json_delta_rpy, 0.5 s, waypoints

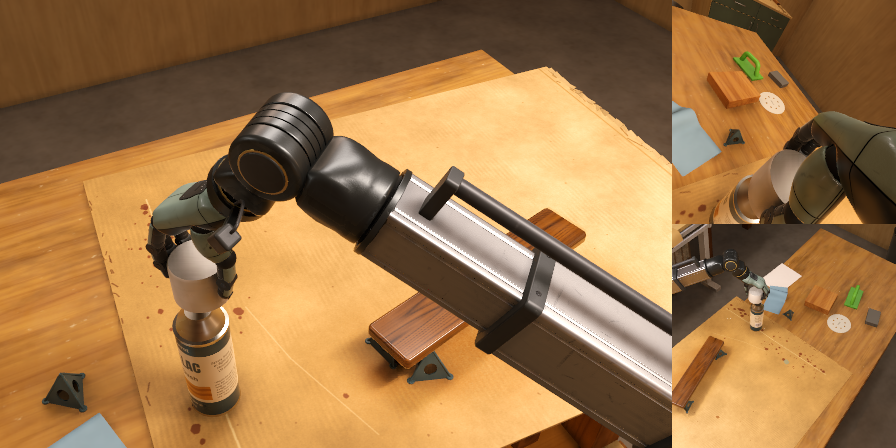R 512 -540 245, 0 0 -100, 56 -83 0, 56, tips 16 13 124, 22 83 126, 4 84 125, -13 77 122. Camera 618 -5 807, -33 -65 -68, -89 46 0

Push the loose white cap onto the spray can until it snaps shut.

{"arm": {"position": {"x": 8.3, "y": -9.5, "z": -10.6}, "rotation": {"roll": 0.0, "pitch": 0.0, "yaw": 4.0}, "grip": 0.43, "thumb": {"thumb_x": 2.0, "thumb_y": 46.0, "thumb_z": -16.0}, "index": {"index_x": -1.4, "index_y": -29.5, "index_z": -6.1}, "middle": {"middle_x": 0.6, "middle_y": -18.5, "middle_z": -4.0}, "ring": {"ring_x": 0.7, "ring_y": -5.7, "ring_z": -0.9}}}
